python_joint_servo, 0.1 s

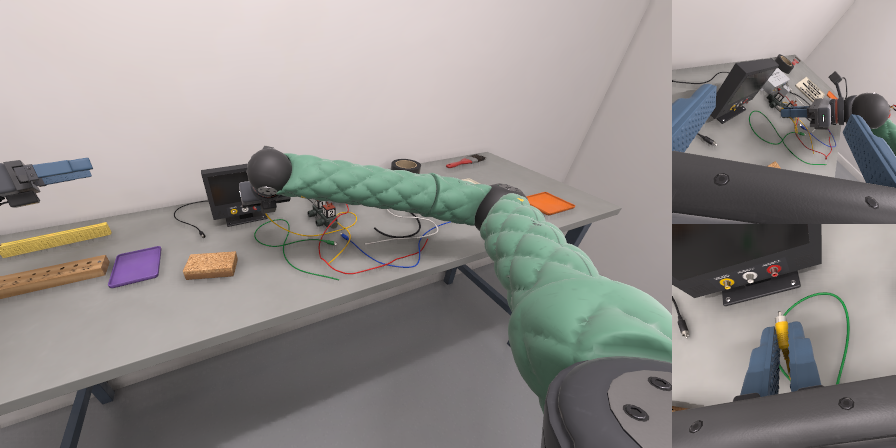R joints 72 50 -69 120 -137 86 72, 806 -213 924, 68 -6 -73, -13 -99 -5, 10. L joints 54 40 -35 101 -65 49 -16, 843 112 1081, 23 -97 -7, -88 -24 41, 110. Torso joints 529. Camera 140 -45 1308, 72 -42 -55, -50 -86 0
right.servo_j([1.265, 0.879, -1.196, 2.095, -2.391, 1.509, 1.262])
right.gripper.move(0.010)
left.servo_j([0.945, 0.693, -0.610, 1.770, -1.136, 0.857, -0.285])
left.gripper.move(0.110)
torso.move(0.529)

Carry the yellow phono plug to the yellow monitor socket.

right.servo_j([1.271, 0.787, -1.243, 2.029, -2.447, 1.523, 1.267])
right.gripper.move(0.000)
left.servo_j([0.948, 0.694, -0.610, 1.771, -1.136, 0.857, -0.282])
torso.move(0.527)
